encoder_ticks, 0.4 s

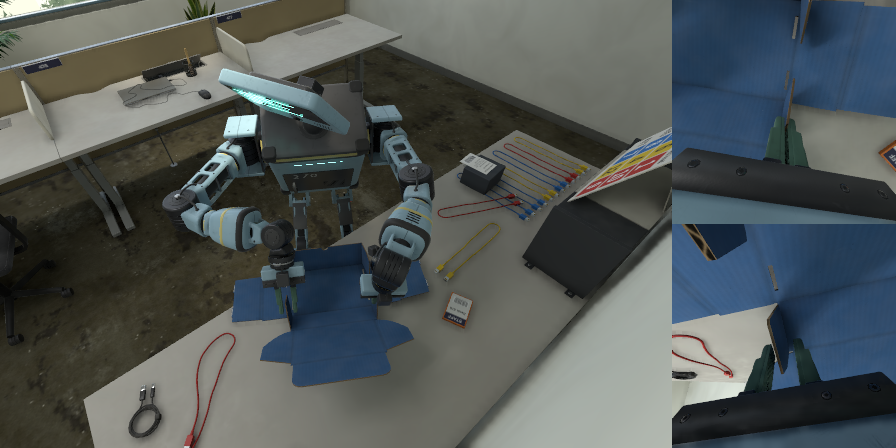R joints 125 30 -88 99 -122 79 -111, 644 -116 74, 61 2 -79, -5 100 -1, 26. L joints 133 9 -101 40 -66 99 -151, 649 126 81, -18 -8 -98, 4 100 -9, 2. Torso joints 326. Base. Camera 1103 3 912, -67 3 -74, 9 99 -4
3471,2395,1044,3179,655,2943,783,26,3566,2147,896,2502,1292,3169,327,2,326,0,0,2048

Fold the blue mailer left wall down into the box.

3506,2390,1092,3203,743,3057,914,37,3631,2238,839,2778,1238,3024,521,0,325,0,0,2048
